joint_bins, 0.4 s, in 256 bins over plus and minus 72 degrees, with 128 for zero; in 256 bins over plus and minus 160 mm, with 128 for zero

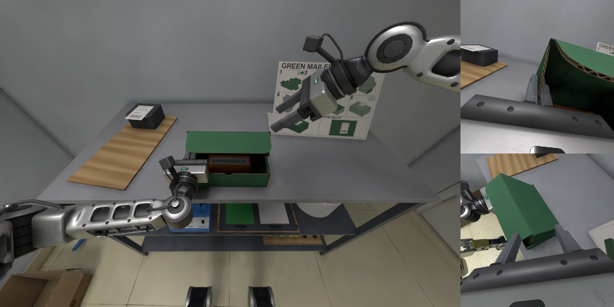R joints 99 59 -88 112 107 -57 -20, 459 -125 238, 27 60 -76, 94 -33 8, 70. L joints 42 40 -87 121 -48 -82 96, 475 117 120, 100 1 3, 0 -100 2, 3. Torso joints 418. Base. Head 0 46. Camera 121 0 453, 70 0 -72, 0 -100 0

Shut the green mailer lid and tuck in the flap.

128 91 130 104 141 105 121 162 128 128 128 128 128 128 128 0 128 128 128 128 128 128
